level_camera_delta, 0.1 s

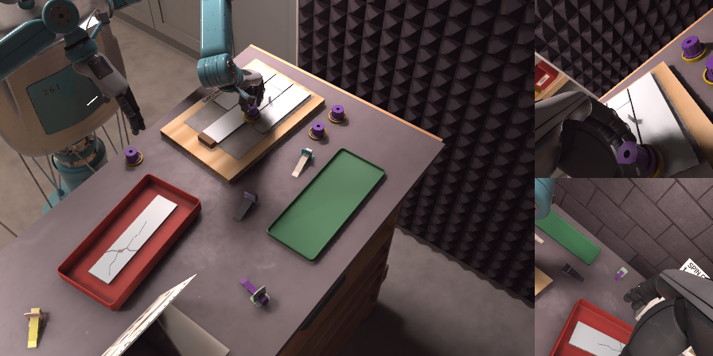R -333 881 871, 0 100 0, 69 0 -72, 96, tips 15 -12 123, 21 106 124, 4 106 125. L -76 1060 1059, 0 100 1, -47 1 -88, 21, tips 16 -28 124, 24 -64 125, 7 -64 125. Base. Camera 1130, -3 79 62, 100 3 0

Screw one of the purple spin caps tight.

R500500500 L501500500500552500485t500481494i499510497m499511496 B500500500
